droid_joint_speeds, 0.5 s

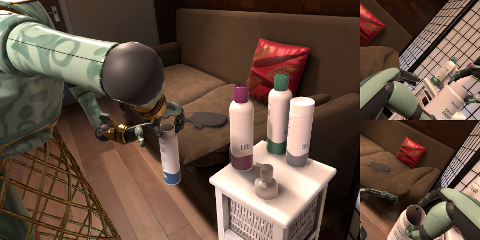R joints 78 59 64 134 -165 -51 107, 340 -102 827, -3 34 -94, 100 8 0, 33, tips 13 16 104, 17 63 105, 3 61 105. L joints 30 25 74 73 -100 55 58, 332 -31 772, 15 -99 0, -99 -15 0, 81, tips 13 10 103, 18 -89 104, 3 -90 105. Torso joints 674. Camera 125 -667 1162, 36 81 -46, 88 -46 -11

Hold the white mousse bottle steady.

[0.00, -0.01, 0.00, 0.00, 0.00, -0.01, 0.00, 0.77, 0.000, 0.000, 0.000, 0.000, 0.000, 0.000, 0.000, 0.000, 0.000, 0.00, 0.00, 0.00, 0.00, 0.00, 0.00, 0.00, 0.00, 0.000, 0.000, 0.000, 0.000, 0.000, 0.000, 0.000, 0.000, 0.000, 0.000]
